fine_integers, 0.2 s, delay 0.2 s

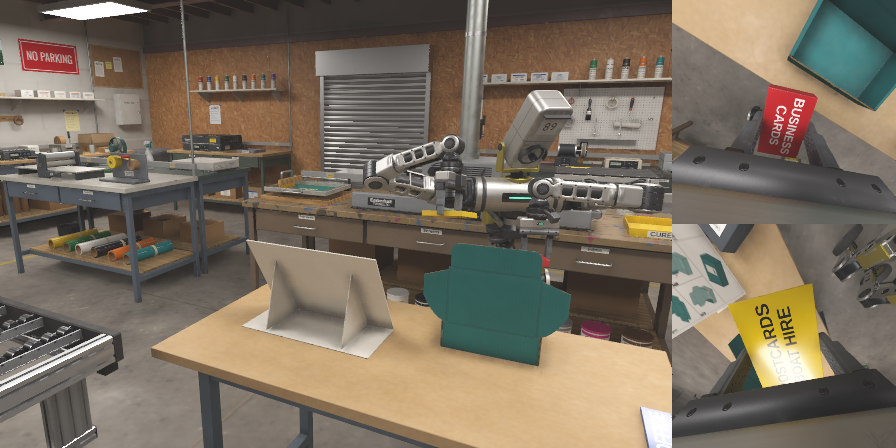R 309 -254 336, 26 -3 -97, -77 59 -22, 89. L 358 -1 213, 9 0 -100, 0 -100 0, 54. Base. Camera 1767 -402 638, -96 -14 -23, -14 99 0
30919,-25431,33573,-13116,26037,-2077,8939,35820,-84,21321,31382,-30,1443,5412,0,0,0

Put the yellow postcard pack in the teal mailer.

32107,-24574,32079,-13535,26013,-1909,7938,35860,-49,21346,31389,29,1440,4416,0,0,10
